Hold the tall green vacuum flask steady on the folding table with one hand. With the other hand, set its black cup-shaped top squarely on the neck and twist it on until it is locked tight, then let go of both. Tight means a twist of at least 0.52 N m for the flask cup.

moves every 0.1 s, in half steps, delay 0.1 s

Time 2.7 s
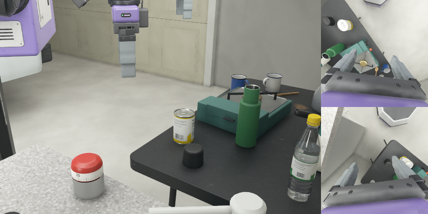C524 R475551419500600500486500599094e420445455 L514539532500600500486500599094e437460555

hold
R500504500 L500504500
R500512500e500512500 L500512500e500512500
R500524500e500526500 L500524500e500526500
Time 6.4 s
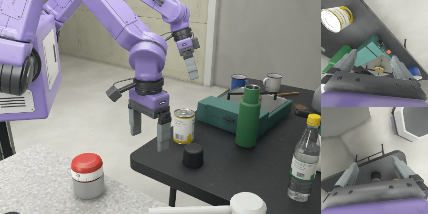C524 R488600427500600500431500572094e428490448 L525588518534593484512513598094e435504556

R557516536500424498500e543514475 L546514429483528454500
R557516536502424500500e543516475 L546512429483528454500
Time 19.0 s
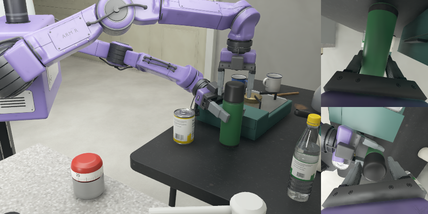C524 R548587472500600500597500475072e466528458 L550602469557527422581500559059e455580565

R500502498500396500500
R500502500500378500500
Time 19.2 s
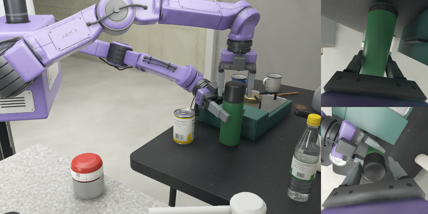C524 R549587472500600500600500493072e466528457 L550602469557527422581500559059e455580565

R500498500500368500500
R500500500498364500500
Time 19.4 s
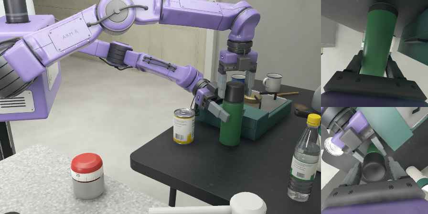C524 R549587472500600500596500528072e466527456 L550602469557527422581500559059e455580565

R500498500500364500500
R500500500500364500500
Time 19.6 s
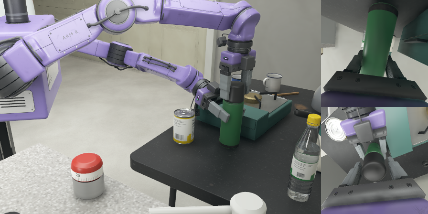C524 R549587472500600500577500563072e466527455 L550602469557527422581500559059e455580565

R500498500500366500500
R500500500500366500500
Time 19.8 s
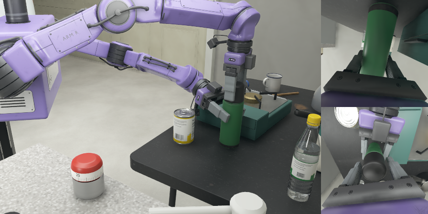C524 R549587472500600500537500593072e467527454 L550602469557527422581500559059e455580565

R500498500500364500500
R500500500500370500500
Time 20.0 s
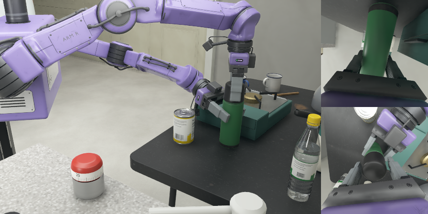C524 R549587472500600500508500600072e467527453 L550602469557527423581500559059e455580565

R500500500500382500500e502502496
R500500500500406500500
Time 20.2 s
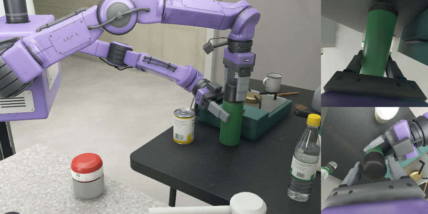C524 R549587472500600500468500595072e467527452 L550602469557527422581500559059e455580565

R500500500498442500500
hold
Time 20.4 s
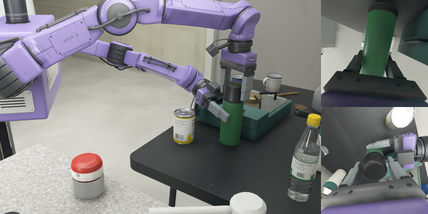C524 R549587472500600501440500580072e467527452 L550602469557527423581500559059e455580565

hold
R500500500500500500460
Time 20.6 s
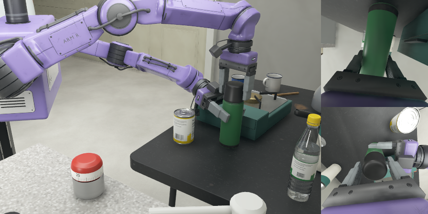C524 R549587472500600500432500573072e467527452 L550602469557527422581500559059e455580565

R500500500500500500460
R500500500500500500460
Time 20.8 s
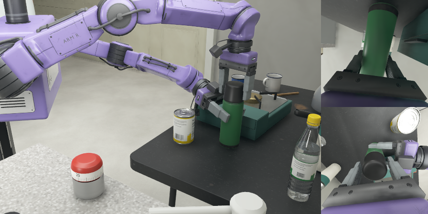C524 R549587472500600500432500573069e467527452 L550602469557527422581500559059e455580565

R500500500500500500490
R500500500500510500490
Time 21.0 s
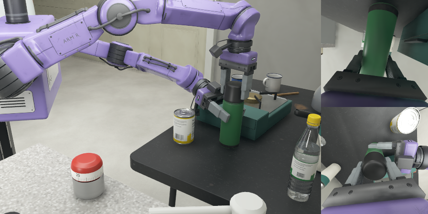C524 R549587472500600500431500573059e467527452 L551602469557528423581500559059e455580565

R500500500500536500490
R500500500500562500500
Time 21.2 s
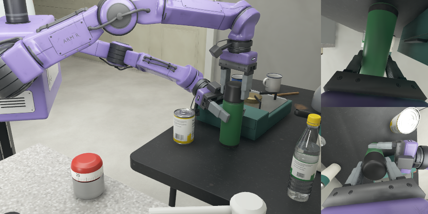C524 R549587472500600500434500575059e467527452 L551602469557528423581500559059e455580565

R500500500500586500500
R500500500500594500500
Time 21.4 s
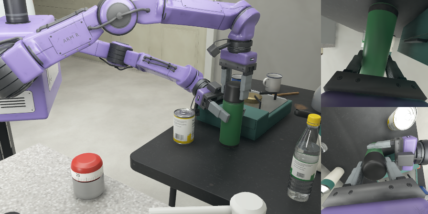C524 R549587472500600500445500583059e467527452 L550602469557527423581500559059e455580565

R500500500500500500500 L500500500500500500500
hold
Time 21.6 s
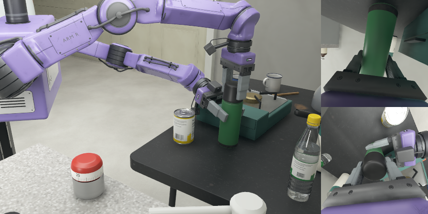C524 R548587472499600500464500593059e467527453 L549602469552529419584501554060e454582564

hold
hold
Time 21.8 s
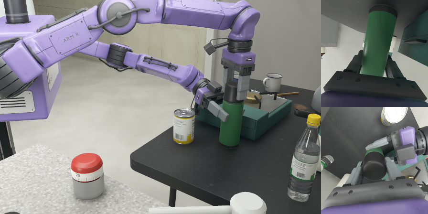C524 R548587472500600499458501591059e467527453 L550602469555528421582501558059e454581565

hold
hold
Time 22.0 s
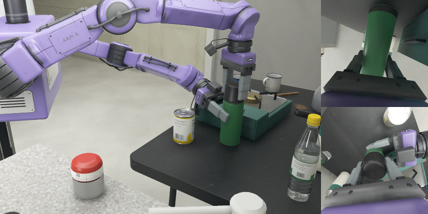C524 R549587472500600500454501589059e467527452 L550603469556528422581500558059e455580565

R498500502500504502500
R498500502500508502500
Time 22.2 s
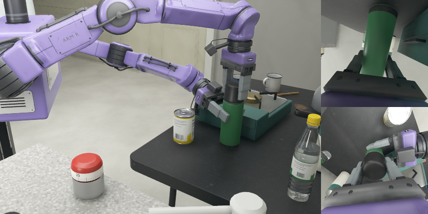C524 R549587472500600500455501589059e467527452 L550603469556528422581500558059e455580565

R498500502500510502500
R498500502502510502500
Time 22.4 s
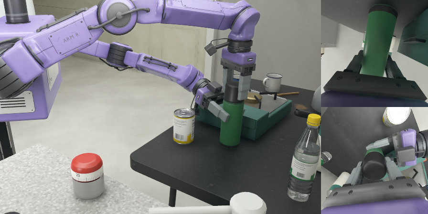C524 R549587472500600499457501590059e467527453 L550602469556528422581501558059e455580565

R498500502502510502500
R498500502502512502500
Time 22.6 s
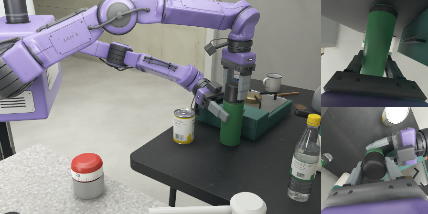C524 R549587472500600500459501591059e467527453 L550603469556528422581500558059e455580565

R498500502500512500500
R498500502500512500500
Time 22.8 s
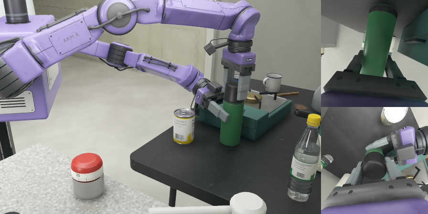C524 R549587472500600500463500593059e467527453 L550603469556528422581500558059e455580565

R498500502500512502500
R498500500502512502500
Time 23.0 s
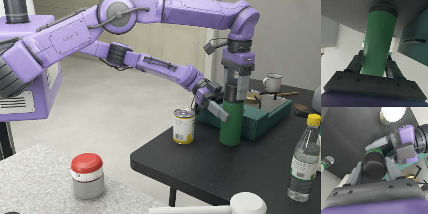C524 R549587472501600499466501594059e467527453 L550602469556528422582500558059e454581565

R498500500502514502500
R498500500502514500500
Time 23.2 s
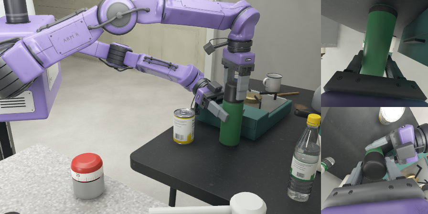C524 R548587472500600500468500595059e467527453 L550602469554528421583501556059e454581565

R500500500500500500500 L500498500500500500500
hold
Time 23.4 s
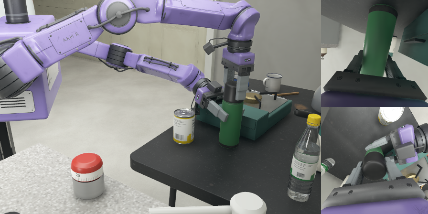C524 R548587472500600500469500595059e467527453 L550602469553528420583501555059e454581565

hold
hold
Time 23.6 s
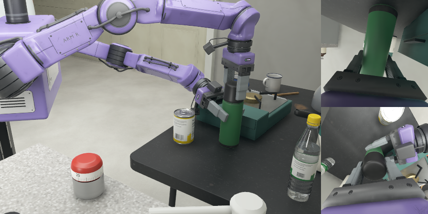C524 R548587472500600500468500595059e467527453 L550602469554528421583501556059e454581565

hold
R500500500500502500500
R500500500500506500500
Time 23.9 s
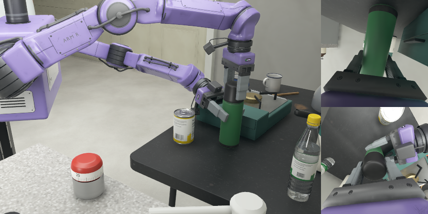C524 R548587472500600500468500595059e467527453 L550602469554528421583501556059e454581565

R500500500500508500500
R500500500500510500500
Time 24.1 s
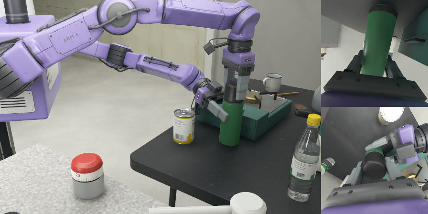C524 R548587472500600500469500595059e467527453 L550602469553528420583501556059e454581565

R500500500500510498500
R500500500500512498500
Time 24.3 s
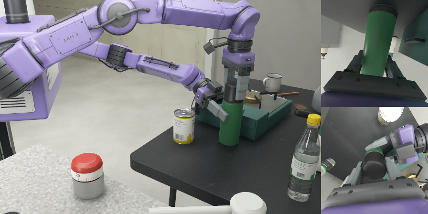C524 R548587472499600500470500595059e467527453 L550602469552529419584501554059e454582564

L502500500500494498500
hold
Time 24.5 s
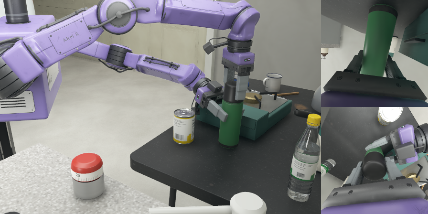C524 R548587472499600500471500596059e467527453 L549602469551528419584501554059e454582564

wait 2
R500500500500500500500 L500498500500500500500
hold
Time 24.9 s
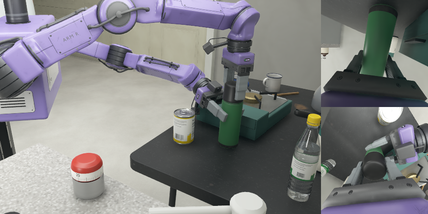C524 R548587472499600499471500596059e467527453 L549602469551528419584501554059e454582564

hold
hold
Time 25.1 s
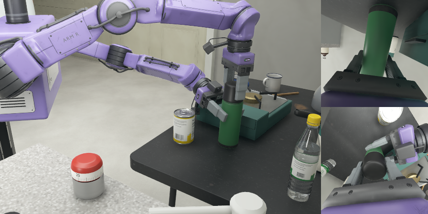C524 R548587472499600499471500596059e467527453 L549602469551528419584501554059e454582564

R498500500500500500514 L500500500500500500536
hold
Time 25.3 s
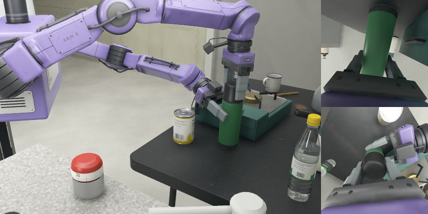C524 R548587472499600499471500596071e467527453 L549602469551528419584501554059e454582564

hold
R500498500
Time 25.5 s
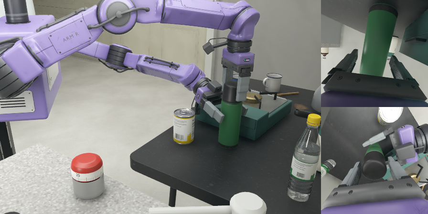C524 R548587472499600499471500596073e467527453 L549602469551528419584501554094e454582564

hold
R502492500500504498500 L500498504500496500500
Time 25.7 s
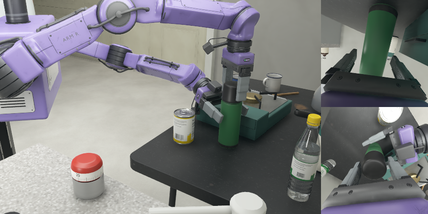C524 R548587472499600499471500596073e467527453 L549602469551528419584501554094e454582564

R504486500500508498521 L498496510500494498500
R504466500 L491492522500494498500
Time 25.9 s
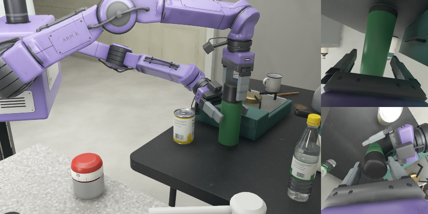C524 R548586472500600499472500596085e467526453 L549602470553528420583501555094e454581565

R502446500 L479488533
R494432500 L471484547
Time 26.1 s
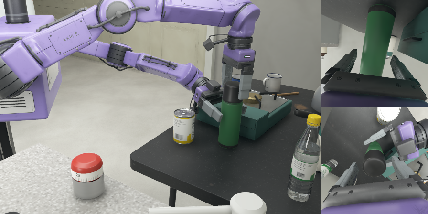C524 R548584472500600499474501597094e467527453 L549602471554528421583501556094e454581567

R484428498 L462480555
R470436493 L460478557
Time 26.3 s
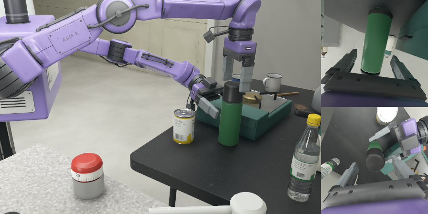C524 R548576472500600499474501597094e466524452 L545600477554528421582501557094e453578576

R458448491 L460480555e480478571
R452462489 L469484545e480484557
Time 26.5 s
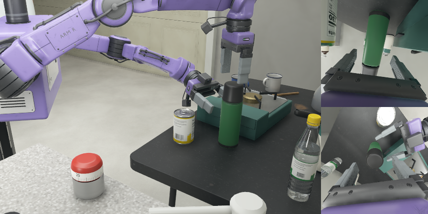C524 R545572471500600500474501597094e465522452 L542598481554528421582501557094e452576580

R454474489 L477486533e483490542
R468484491 L485492520e489496524
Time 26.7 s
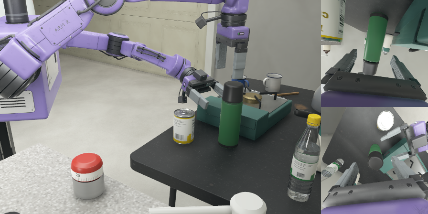C524 R540569470500600500474500597094e458513451 L539597485554528421582501557094e450574587

Le494498512
R494498498
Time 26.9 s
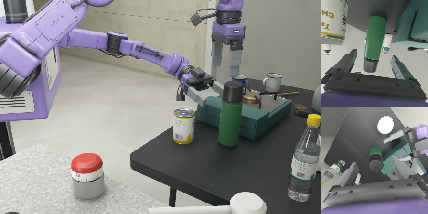C524 R538568470500600500474501597094e456510451 L538596486554528421583501556094e449574588

hold
hold
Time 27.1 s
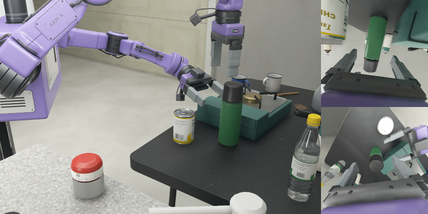C524 R538568469500600500474501597094e456510451 L538597486554528421583501556094e449574588

hold
hold
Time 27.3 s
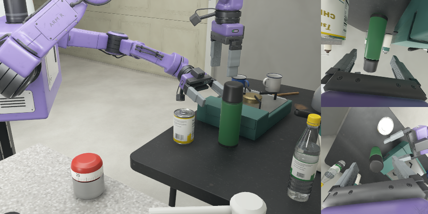C524 R538568469500600499474501597094e456510451 L538596486554528421583501556094e449574588

hold
hold
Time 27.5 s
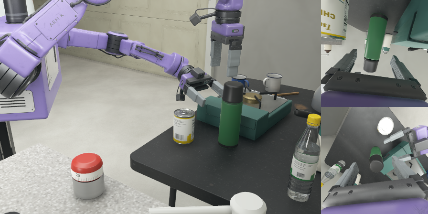C524 R538568469500600499474501597094e456510451 L538596486554528421583501556094e449574588

hold
hold
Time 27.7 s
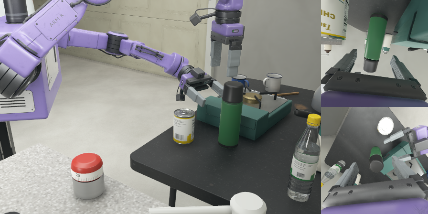C524 R538568469500600499474501597094e456510451 L538596486554528421583501556094e449574588

done
